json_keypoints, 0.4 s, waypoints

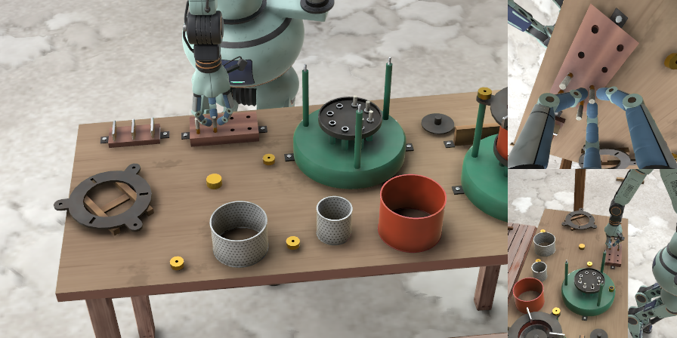R 322 59 67, 0 0 -100, 92 39 -1, 16, tips 0 -17 146, 14 8 146, -14 8 147. Base. Camera 1800 667 1289, -71 -25 -66, -29 96 -5
{"arm": {"points": [322.3, 59.4, 187.3, 305.1, 52.0, 67.4, 338.4, 66.1, 67.2], "thumb": [0.0, -16.6, 146.3], "index": [13.8, 7.8, 146.4], "middle": [-13.7, 7.8, 146.5]}, "base": [0.0, 0.0, 0.000]}

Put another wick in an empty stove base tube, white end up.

{"arm": {"points": [322.3, 59.5, 187.4, 312.6, 55.2, 67.5, 331.0, 63.0, 67.4], "thumb": [0.0, -9.7, 146.3], "index": [7.4, 4.5, 146.6], "middle": [-6.4, 3.6, 146.7]}}
